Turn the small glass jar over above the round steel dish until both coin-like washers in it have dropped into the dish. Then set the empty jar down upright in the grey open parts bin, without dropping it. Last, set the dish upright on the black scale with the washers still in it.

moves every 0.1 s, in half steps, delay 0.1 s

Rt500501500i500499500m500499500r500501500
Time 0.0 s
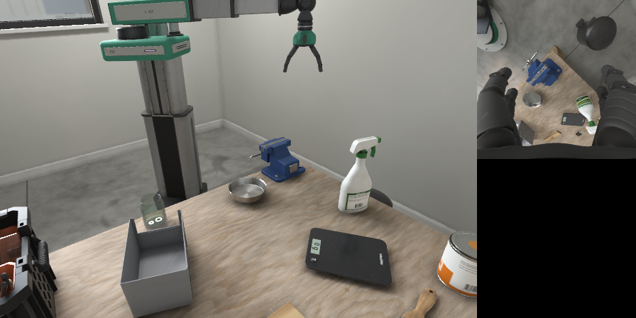C527 R566555566500600500598500480126t518426647i518574647m482574647r482426647e542493573

R487500489503504499500t500509500i500491500m500491500r500509500
R470500471508508496500t500512500i500488500m500488500r500512500
R449498453511512493500t500511500i500489500m500489500r500511500
R430498440513516492500t500508499i500491499m500491499r500509499
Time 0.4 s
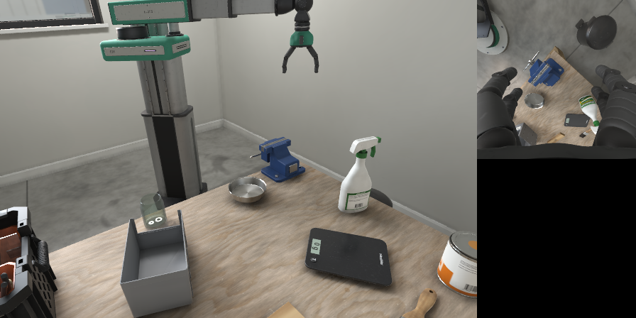C527 R559555560503600505597498475108t518438647i518562647m482562647r482438647e534493565

R414496430518520491500t500506500i500496500m500496500r500504500
R407494421518522489500t500502500i500501500m500501500r500499500
R401492419518524489500t500504502i500485501m500485501r500515501
R398490420517526489500t500499500i500498500m500498500r500502500
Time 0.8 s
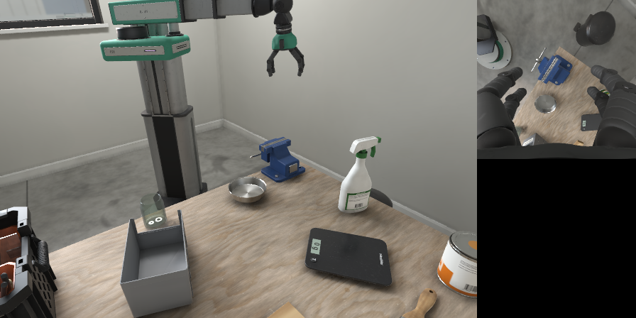C527 R539553543513598517591496458098t518443647i518557647m482557647r482443647e509493545

R399490419517526489500t500506501i500489501m500489501r500511501
R398488420515526488500t500499499i500506499m500506499r500494499
R398488422515524488500
R395486424515524488500
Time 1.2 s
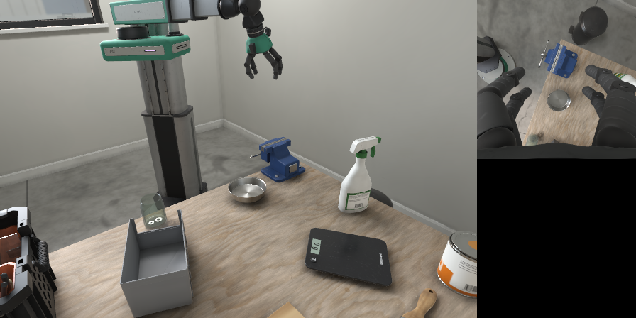C527 R517550526526593526580494441093t518444647i518554647m482554647r482446647e482493526

R395484424513526487500
R396484426511528487500
R396482428511528487500
R394482427511528487500
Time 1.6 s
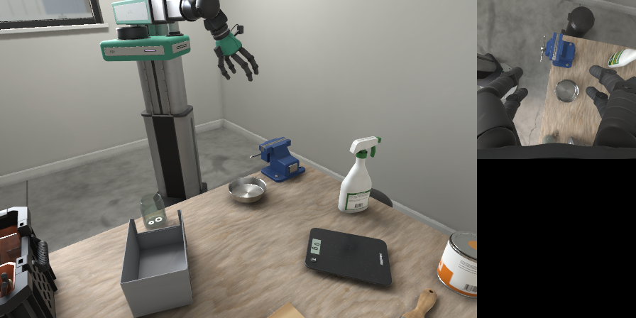C527 R493546509542587528565493424097t518443647i518556647m482556647r482444647e453493512

R394482427511528487500
R393482429509528486500
R393480431507528486500
R392480433507528486500
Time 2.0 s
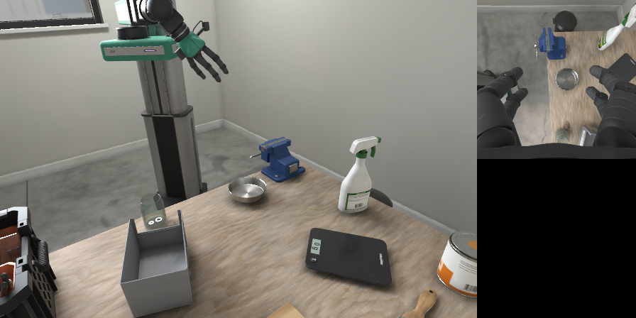C527 R470542493557579523546492412097t518443647i518556647m482556647r482444647e425493501

R393480436509528486500
R393480437507528486500
R391478437505528485500
R390478439505528485500
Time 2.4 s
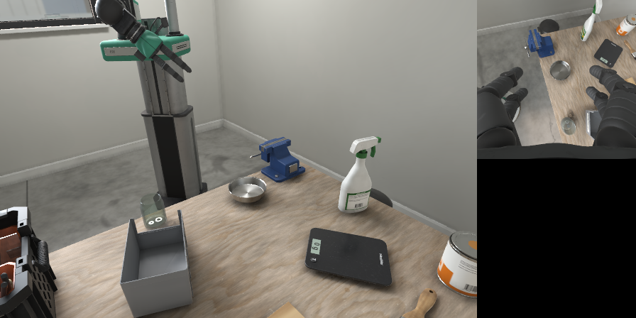C527 R446536478570570513525494403097t518443647i518556647m482556647r482444647e398493494

R392478439505528485500
R392478439505530485500
R391476441505530485500
R392476444503530484500
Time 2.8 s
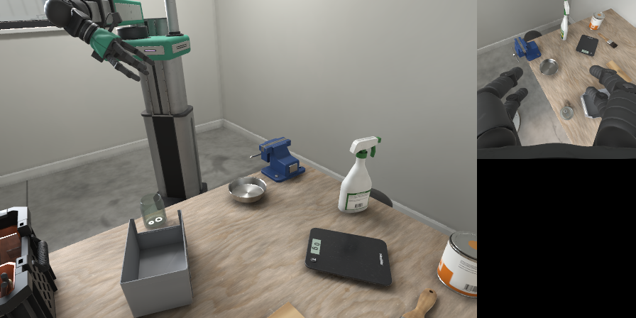C527 R421531464579561499502496400097t518443647i518556647m482556647r482444647e373493489

R401478449503526486500
R415482458504522489500
R433486466503518491500
R451488477500514494500
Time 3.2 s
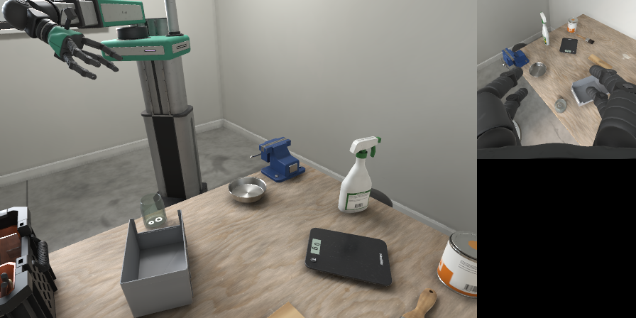C527 R402526454583554487484500401097t518443647i518556647m482556647r482444647e354493487

R470494488499508496500
R489498496
hold
hold
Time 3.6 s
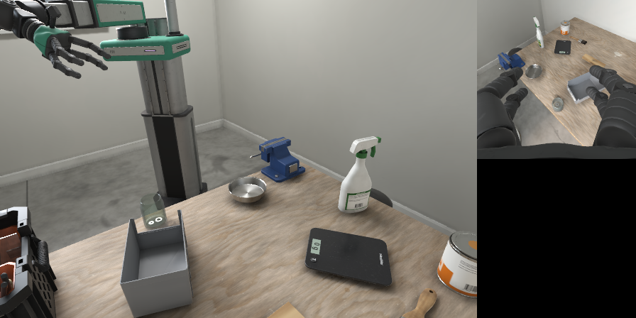C527 R398525452584552483481500402097t518443647i518556647m482556647r482444647e350493487

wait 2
R501502498
R500508500e500506500
R500514500e500514500
R500520500e500520500
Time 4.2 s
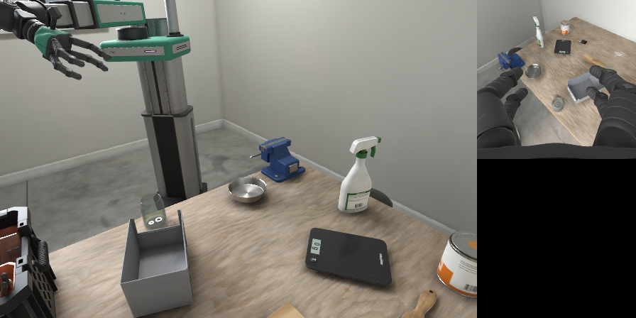C527 R398527452584552483481500402097t518443647i518556647m482556647r482444647e351495487

R500526500e500526500
R500534500e500534500
R500540500e500540500
R500546500e502542501
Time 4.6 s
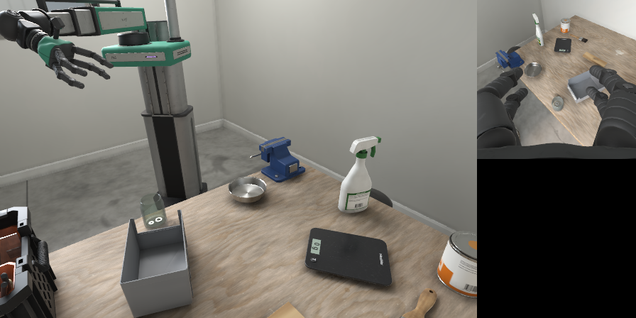C527 R398534452584552483481500402097t518443647i518556647m482556647r482444647e351502487

R500550500e502542501
R500556500e504542499
R500556500e504542499
R500552500e502542501
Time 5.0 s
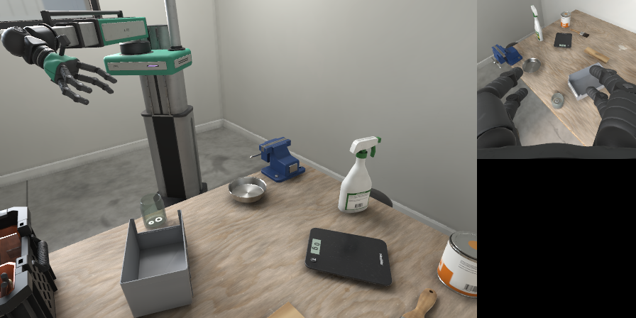C527 R398545452583554484481500402097t518443647i518556647m482556647r482444647e351512487

R500548500e500542500
R500550500e500542500
R500548500e500542500
R500548500e500542500
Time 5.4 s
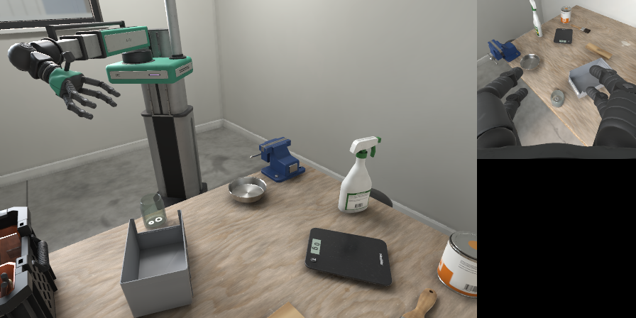C527 R398555452583554484481500402097t518443647i518556647m482556647r482444647e351522487

R500548500e500542500
R500548500e500542500
R500550500e500542500
R500550500e502542501
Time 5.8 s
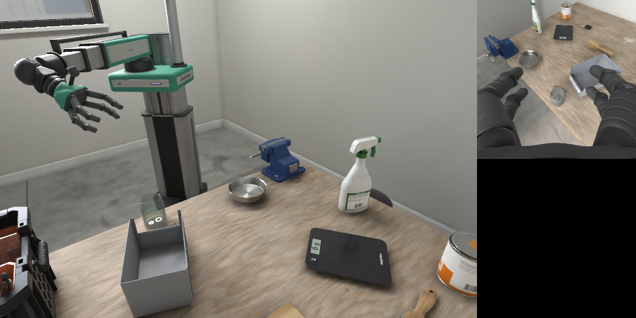C527 R398565452583554484481500402097t518443647i518556647m482556647r482444647e351532487

R500550500e502542501
R500550500e502542501
R500548500e500542500
R500548500e500542500
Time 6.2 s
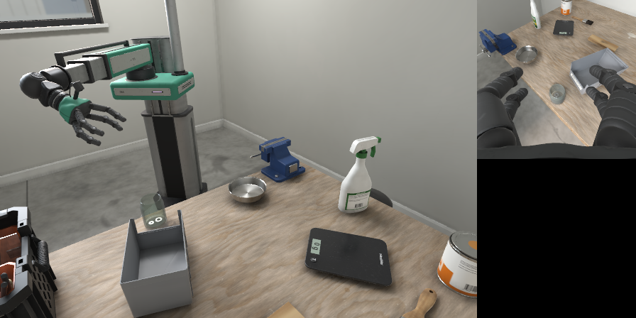C527 R398575452583554484481500402097t518443647i518556647m482556647r482444647e351542487

R500550500e500542500
R500550500e500542500
R500550500e500542500
R498550499e500542500
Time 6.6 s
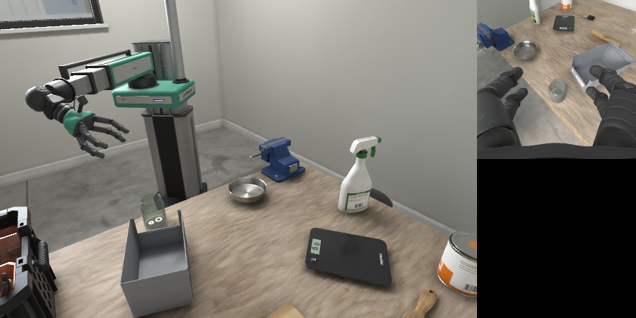C527 R398585452583554484481500402097t518443647i518556647m482556647r482444647e351552487

R500548500e500542500
R500548500e500542500
R500550500e502542501
R500548500e500542500
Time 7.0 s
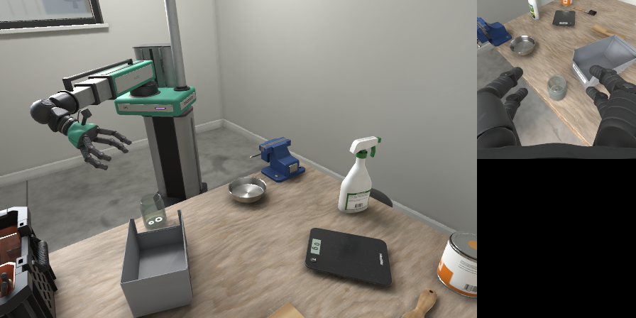C527 R398595452583554484481500402097t518443647i518556647m482556647r482444647e351562487

R500548500e500542500
R500550500e502542501
R500550500e502542501
R500548500e500542500
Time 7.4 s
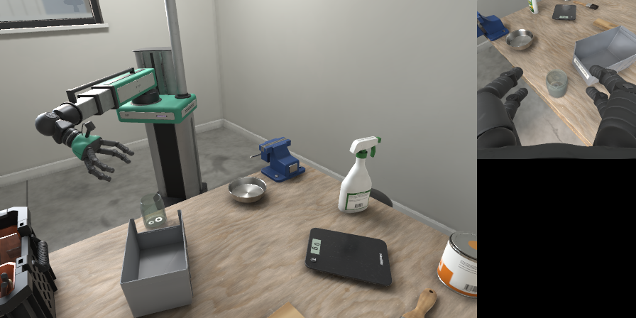C527 R398605452583554484481500402097t518443647i518556647m482556647r482444647e351572487

R500548500e500542500
R500550500e502542501
R500548500e500542500
R500542500e500542500
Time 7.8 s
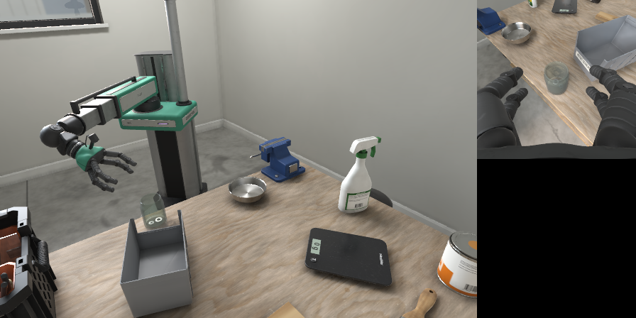C527 R398615452583554484481500402097t518443647i518556647m482556647r482444647e351582487

R500536500e497542501
R500528500e497532501
R500520500e500520500
R500512500e500510500
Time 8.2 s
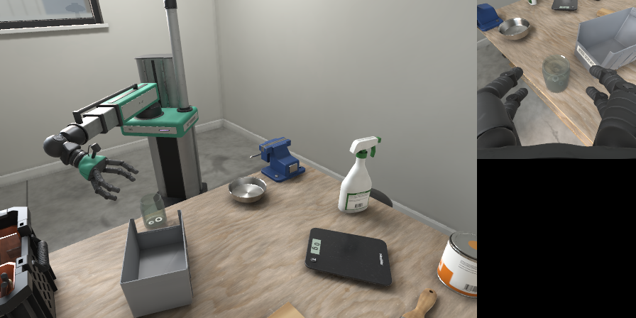C527 R398621452584552483481500402097t518443647i518556647m482556647r482444647e351589487

hold
hold
hold
R500508500e500506500
R500522500e500520500
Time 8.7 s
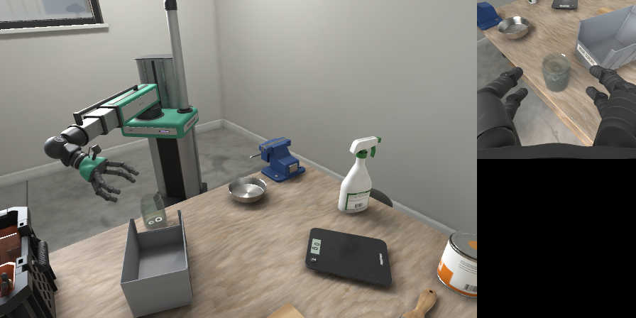C527 R398622452584552483481500402097t518443647i518556647m482556647r482444647e351590487

R500538500e500534500
R500548500e502542501
R500556500e504544499
R500554500e504542499
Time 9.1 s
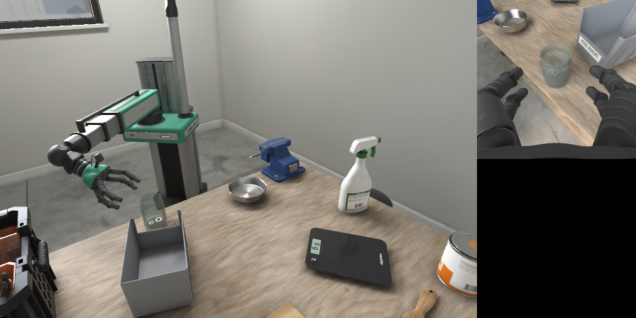C527 R398632452583553484481500402097t518443647i518556647m482556647r482444647e351600487

R500552500e502542501
R500548500e500542500
R500540500e497542501
R500526500e496532501
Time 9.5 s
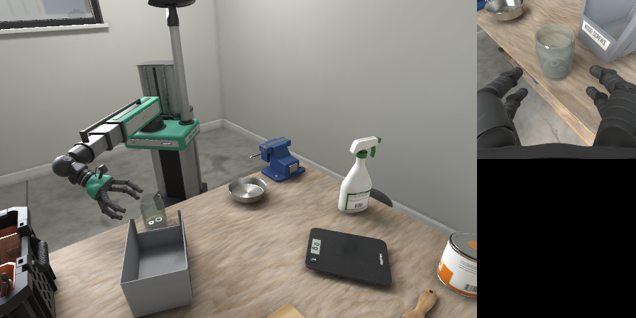C527 R398642452583553484481500402097t518443647i518556647m482556647r482444647e351610487

hold
hold
hold
hold
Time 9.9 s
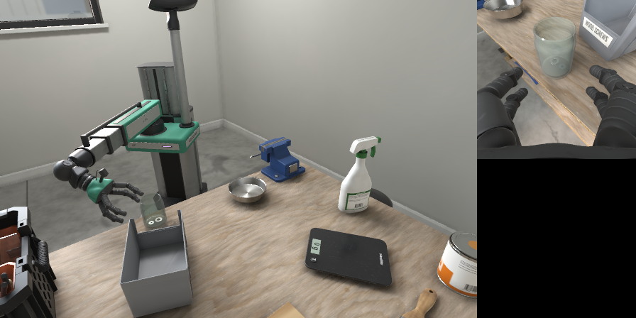C527 R398643452584552483481500402097t518443647i518556647m482556647r482444647e351611487

R516500497
R534500493
R550500490
R556500490
R556500490
